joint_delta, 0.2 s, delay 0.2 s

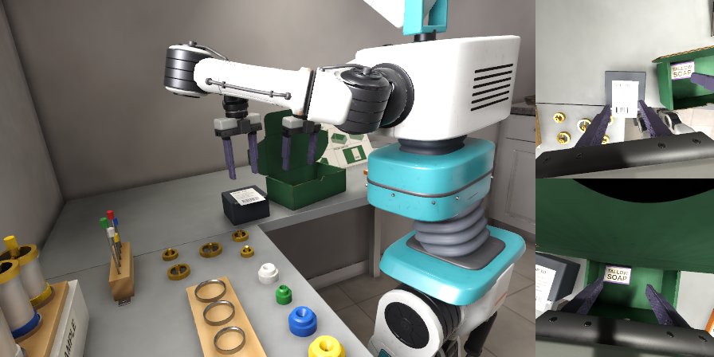R joints 101 14 -105 88 -88 74 -101, 506 -13 117, 17 3 -99, -8 -100 -4, 97. L joints 110 43 -110 96 -76 82 -134, 484 223 152, 0 0 -100, -7 -100 0, 64. Torso joints 397. Base. Camera -322 711 441, 77 -55 -32, -60 -79 -9

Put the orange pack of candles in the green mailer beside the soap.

R518679501640502497498480 L500499500500500500501500 B500500500
